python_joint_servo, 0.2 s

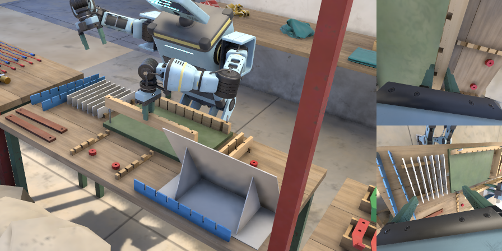R joints 122 81 -62 115 -54 101 -141, 371 -346 269, 0 44 -90, -10 90 43, 110. L joints 119 28 -84 93 91 -96 -25, 530 120 119, 0 0 -100, 100 0 0, 24. Torso joints 394. Base. Camera 1662 1074 960, -72 -48 -51, -58 81 5
right.servo_j([2.129, 1.422, -1.090, 2.009, -0.947, 1.760, -2.464])
right.gripper.move(0.110)
left.servo_j([2.075, 0.494, -1.472, 1.625, 1.594, -1.680, -0.436])
left.gripper.move(0.024)
torso.move(0.394)
base.move(0.000, 0.000, 0.000)

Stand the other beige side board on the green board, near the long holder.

right.servo_j([2.129, 1.423, -1.089, 2.010, -0.947, 1.760, -2.464])
left.servo_j([2.068, 0.494, -1.474, 1.627, 1.587, -1.675, -0.435])
left.gripper.move(0.001)
